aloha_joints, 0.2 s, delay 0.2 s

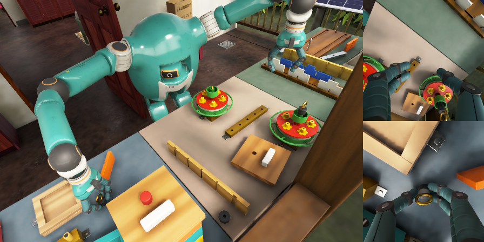R joints 100 84 -75 68 99 -84 -130, 580 -490 19, 3 0 -100, -73 68 -2, 19, tips 0 -19 145, 12 17 147, -12 17 146. L joints 144 83 -100 94 -64 97 83, 506 301 191, -3 1 -100, 72 70 -2, 53, tips 0 36 145, 12 -35 147, -12 -35 147. Torso joints 376. Base. Camera 996 -331 654, -67 25 -70, 44 89 -10
[2.519, 1.442, -1.748, 1.637, -1.120, 1.694, 1.454, 0.42, 0.000, 0.036, 0.145, 0.012, -0.035, 0.147, -0.012, -0.035, 0.147, 1.751, 1.466, -1.313, 1.179, 1.736, -1.470, -2.270, 0.15, 0.000, -0.019, 0.145, 0.012, 0.017, 0.147, -0.012, 0.017, 0.146, 0.376, 0.000, 0.000, 0.000]

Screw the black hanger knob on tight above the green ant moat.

[2.519, 1.442, -1.748, 1.637, -1.120, 1.694, 1.454, 0.43, 0.000, 0.036, 0.145, 0.012, -0.035, 0.147, -0.012, -0.035, 0.147, 1.751, 1.466, -1.313, 1.179, 1.736, -1.470, -2.270, 0.02, 0.000, -0.010, 0.142, 0.012, 0.010, 0.145, -0.012, 0.012, 0.145, 0.376, 0.000, 0.000, 0.000]
